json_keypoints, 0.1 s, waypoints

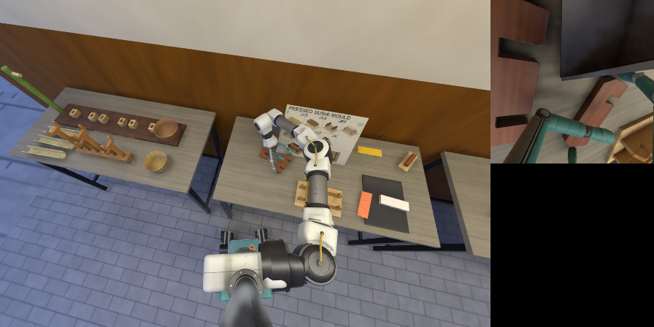R 573 -236 -12, -38 -37 -85, -61 -60 53, 140, tips 0 53 154, 75 43 200, -78 45 199. Base. Camera 82 -9 1018, 43 -2 -90, -5 -100 0
{"arm": {"points": [617.8, -191.0, 90.2, 621.3, -187.8, -54.0, 524.2, -283.3, 30.7], "thumb": [0.0, 53.2, 154.2], "index": [74.7, 43.0, 199.7], "middle": [-78.1, 45.3, 199.3]}, "base": [0.0, 0.0, 0.000]}

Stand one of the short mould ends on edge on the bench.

{"arm": {"points": [617.1, -190.5, 90.2, 618.2, -189.6, -51.5, 526.9, -280.0, 27.5], "thumb": [0.0, 53.0, 155.0], "index": [70.0, 40.7, 199.6], "middle": [-69.4, 40.4, 199.4]}, "base": [-0.1, 0.2, 0.000]}
